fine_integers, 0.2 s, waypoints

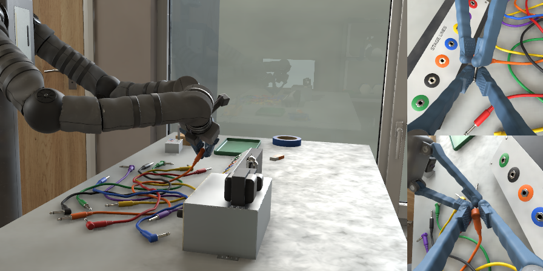R 631 -204 96, 18 79 -59, 79 -47 -39, 13. L 635 -174 79, 14 -76 -64, -94 10 -33, 5. Camera 477 -1558 388, 11 98 -18, 99 -11 2
63112,-20408,9586,-20956,-9410,-6988,1267,63460,-17437,7919,15558,-20081,10598,456

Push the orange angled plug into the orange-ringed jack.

63103,-20410,9595,-20953,-9423,-6998,1,63458,-17426,7902,15534,-20094,10600,1756
